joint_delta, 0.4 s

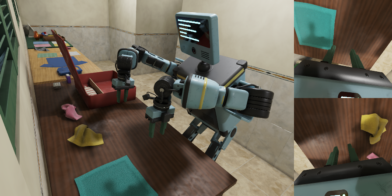R joints 146 30 -104 86 108 -88 -36, 570 -159 200, 8 0 -100, 100 1 8, 30. L joints 148 30 -107 87 110 -87 -38, 569 171 199, 7 1 -100, -100 1 -7, 46. Torso joints 355. Base. Camera 946 621 654, -51 -73 -45, -84 55 6

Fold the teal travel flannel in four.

R500500500499500500499500 L500499500499500500500500 B500557501
